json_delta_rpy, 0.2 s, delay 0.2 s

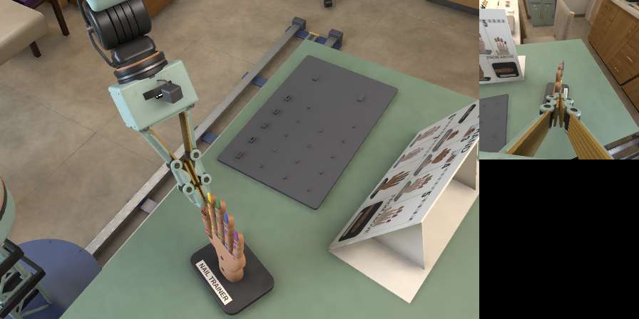R 589 252 210, 53 -21 -82, -37 -93 0, 1. Base. Camera 972 -135 968, -37 51 -78, 84 55 -5

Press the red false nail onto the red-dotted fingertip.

{"arm": {"position": {"x": -1.2, "y": 0.9, "z": -0.8}, "rotation": {"roll": 0.7, "pitch": -0.2, "yaw": 0.5}}}
